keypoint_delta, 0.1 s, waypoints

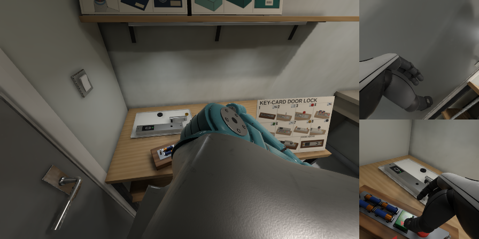R 72 444 425, -44 87 -20, -45 -2 89, 32, tips 16 15 124, 16 79 125, 6 45 69. L -121 605 -329, -10 18 98, 99 1 10, 38, tips 15 -20 124, 21 -74 125, 4 -74 125. Base. Head -76 40. Camera 1395, 0 65 76, 100 0 0

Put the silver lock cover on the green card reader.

R503487501497500505502501497t500500500i500500500m500499505 L500500500504501501495501500t500501500i500500500m500500500 B500500500 E503500
